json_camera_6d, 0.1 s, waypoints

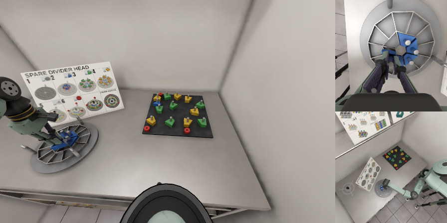R -484 120 480, 0 73 68, -17 -67 72, 10. Base. Camera 507, 0 -73 -68
{"arm": {"position": [-0.484, 0.120, 0.480], "rotation": [-0.986, 0.112, -0.122, -0.166, -0.674, 0.720], "gripper": 0.010}, "base": [0.000, 0.000, 0.000]}

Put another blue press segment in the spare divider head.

{"arm": {"position": [-0.483, 0.129, 0.488], "rotation": [-0.991, 0.090, -0.098, -0.133, -0.677, 0.724], "gripper": 0.006}, "base": [0.000, 0.000, 0.000]}
